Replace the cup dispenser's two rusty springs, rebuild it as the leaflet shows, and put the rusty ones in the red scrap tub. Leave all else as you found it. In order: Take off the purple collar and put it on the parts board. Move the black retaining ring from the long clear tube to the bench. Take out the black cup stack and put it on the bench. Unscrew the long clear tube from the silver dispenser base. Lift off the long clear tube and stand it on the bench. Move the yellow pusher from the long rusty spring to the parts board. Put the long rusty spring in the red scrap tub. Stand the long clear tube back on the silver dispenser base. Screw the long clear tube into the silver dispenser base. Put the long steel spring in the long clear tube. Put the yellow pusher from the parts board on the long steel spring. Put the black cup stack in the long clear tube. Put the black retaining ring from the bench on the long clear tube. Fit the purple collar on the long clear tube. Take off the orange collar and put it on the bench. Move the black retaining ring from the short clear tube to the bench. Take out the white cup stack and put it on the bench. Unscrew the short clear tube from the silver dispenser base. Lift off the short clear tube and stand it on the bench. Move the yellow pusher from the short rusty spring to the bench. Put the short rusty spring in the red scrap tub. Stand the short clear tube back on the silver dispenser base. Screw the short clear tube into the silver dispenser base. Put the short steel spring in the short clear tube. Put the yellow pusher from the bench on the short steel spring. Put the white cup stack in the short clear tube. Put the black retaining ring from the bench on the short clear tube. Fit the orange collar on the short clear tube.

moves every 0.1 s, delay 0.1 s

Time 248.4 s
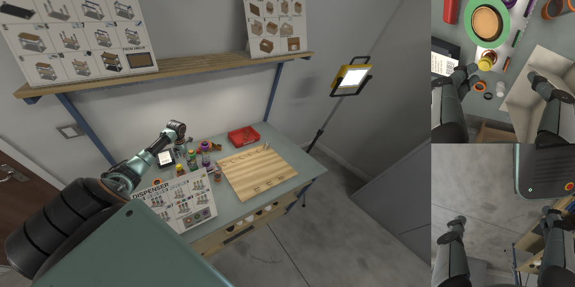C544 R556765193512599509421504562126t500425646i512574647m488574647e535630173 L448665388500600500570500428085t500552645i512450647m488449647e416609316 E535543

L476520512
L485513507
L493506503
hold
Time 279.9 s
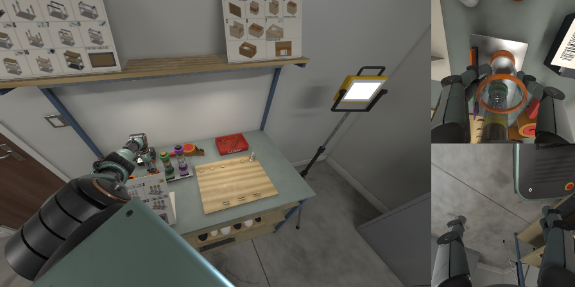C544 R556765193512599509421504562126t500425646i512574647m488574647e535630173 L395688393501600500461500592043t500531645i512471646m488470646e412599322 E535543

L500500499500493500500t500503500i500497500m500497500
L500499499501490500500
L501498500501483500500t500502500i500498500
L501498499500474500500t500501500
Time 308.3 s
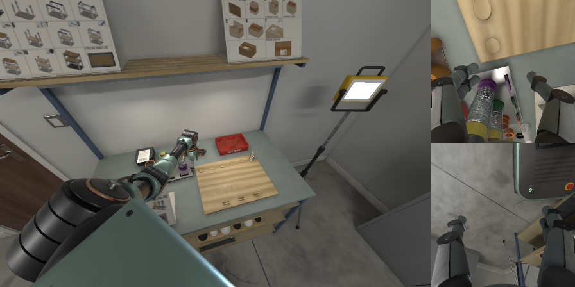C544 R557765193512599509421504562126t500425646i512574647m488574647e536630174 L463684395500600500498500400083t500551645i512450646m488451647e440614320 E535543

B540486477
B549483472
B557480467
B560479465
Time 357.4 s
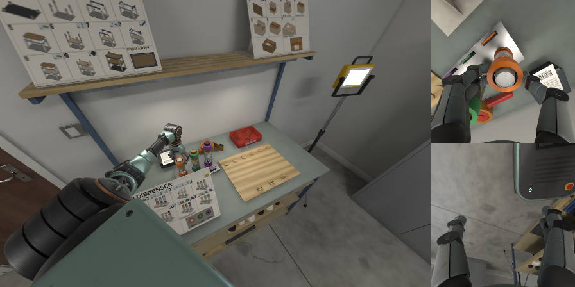C544 R556765193512599509421504562126t500425646i512574647m488574647e535630173 L443672393499600500403499523050t500538645i512471646m488471646e419609318 E535543

L501499498
hold
L500500497
hold
L500499498500500499500
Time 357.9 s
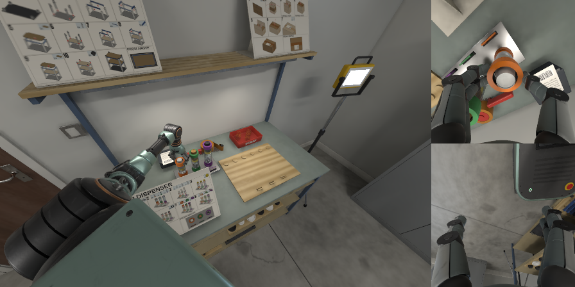C544 R556765193512599509421504562126t500425646i512574647m488574647e535630173 L443673393499600500403499523050t500538645i512471646m488471646e419609317 E535543

hold
hold
L500501498
L500503498
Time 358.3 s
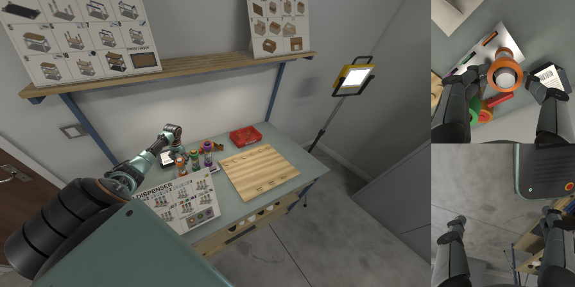C544 R556765193512599509421504562126t500425646i512574647m488574647e535630173 L443673393500600500403500523050t500538645i512471646m488471646e419609317 E535543

L501505498
L501506498
L500508497
L500511498
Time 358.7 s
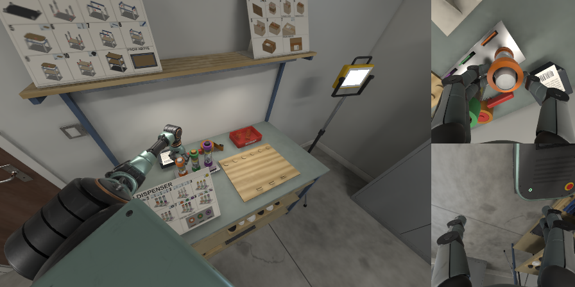C543 R556765193512599509421504562126t500425646i512574647m488574647e535631174 L443674394500600500403500523050t500538645i512471646m488471646e419609318 E535543

L500513498
L500514498
hold
hold
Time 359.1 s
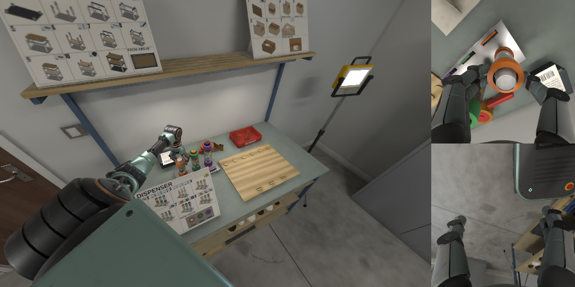C543 R556765194512599509421503562126t500425646i512574647m488574647e535631175 L443675394500600501403499523049t500538645i512472646m488472646e420609319 E535543

L500509497
L500506497
L500503498
L500500497
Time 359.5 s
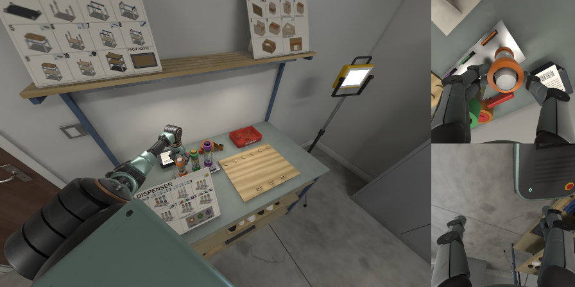C543 R556765193512599509421504562126t500425646i512574647m488574647e535631174 L443674394500600501403500523050t500539645i512472646m488472646e420609318 E535543

L500499497
L500498497
L500497497
hold
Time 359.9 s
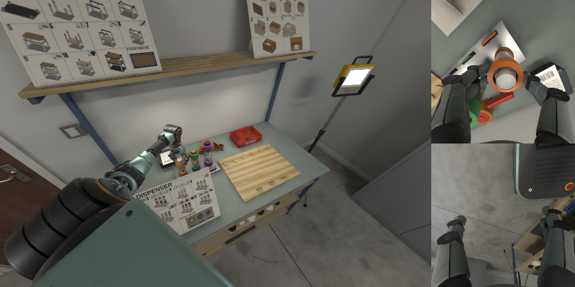C544 R556765193512599509421504562126t500425646i512574647m488574647e535630173 L443674393500600500403500523050t500538645i512472646m488471646e419609317 E535543

hold
L500498497500501500500t500485498i500511498m500512498
L500498497500502500500t500501500i500501500m500501500
L500498497500503500500t500502500i500499500m500499500
L500497498500503500500t500502500i500497500m500498500
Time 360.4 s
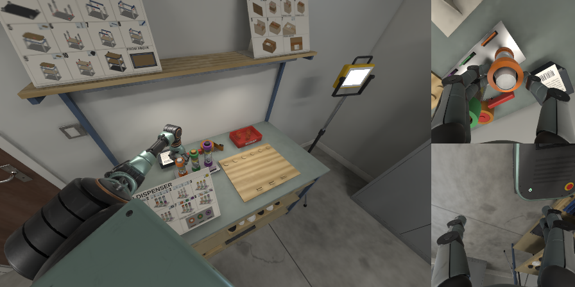C544 R556765192512599509421504562126t500425646i512574647m488574647e535630173 L443674393500600500403500525053t500540645i512471647m488470647e419609317 E535543

L500491498t500503500i500496500m500496500
L500483498t500507500i500488500m500488500
L500474498t500512500i500484500m500483500
L499467498t500508500m500486500
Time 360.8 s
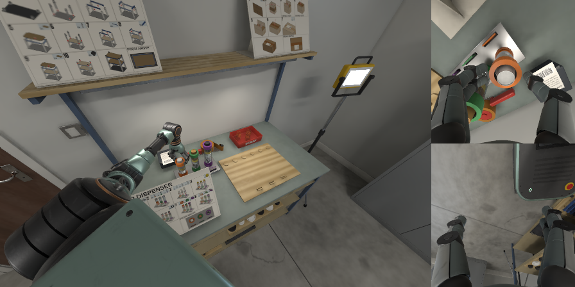C544 R556765193512599509421504562126t500425646i512574647m488574647e535630173 L443669393500600500404500527066t500546645i512463647m488462647e418608317 E535543

L497460493500498500500t500501500i500492500m500493500
L494455487500497500500
L491455483500497500500
L491460482
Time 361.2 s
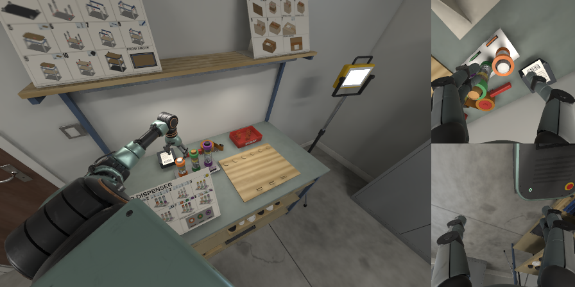C544 R556765193512599509421504562126t500425646i512574647m488574647e535630173 L441652389500600500403500524080t500550645i512453647m488453647e409601318 E535543

L494471486
L497481491
L500491496
L501496499
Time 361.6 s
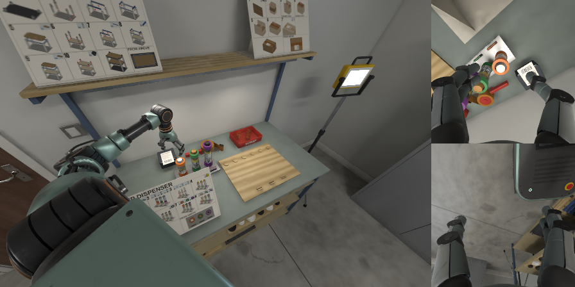C544 R556765193512599509421504562126t500425646i512574647m488574647e535630173 L439642385500600500403500523080t500549645i512452647m488453647e398587318 E535543

hold
hold
hold
hold
L499498499
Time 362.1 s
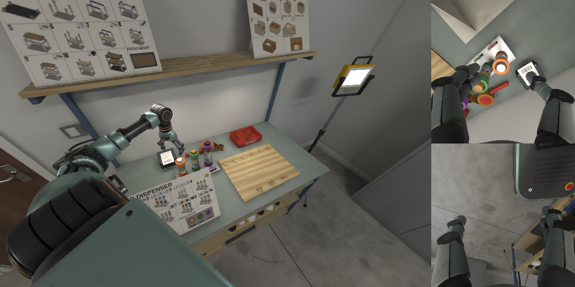C544 R556765193512599509421504562126t500425646i512574647m488574647e535630173 L439642385500600500403500523080t500549645i512452647m488453647e397587317 E535543

hold
hold
hold
hold
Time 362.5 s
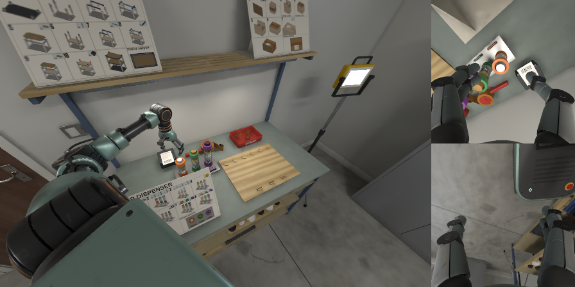C544 R556765193512599509421504562126t500425646i512574647m488574647e535630173 L439641385500600500403500523080t500549645i512452647m488453647e397586318 E535543

hold
hold
hold
hold
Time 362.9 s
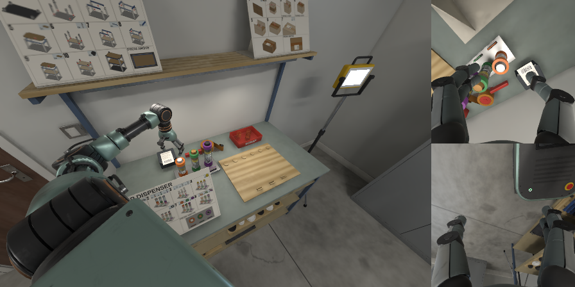C544 R556765193512599509421504562126t500425646i512574647m488574647e535630173 L439641385500600500403500523080t500549645i512452647m488453647e397586318 E535543

hold
hold
hold
hold
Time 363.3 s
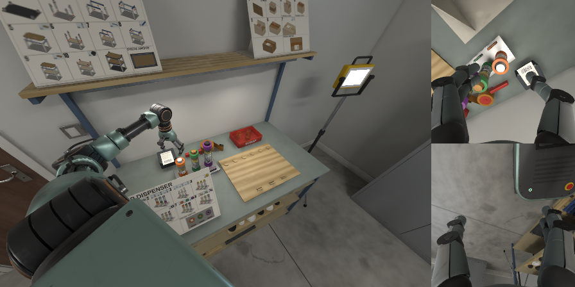C544 R556765193512599509421504562126t500425646i512574647m488574647e535630173 L439641385500600500403500523080t500549645i512452647m488453647e397586318 E535543

done
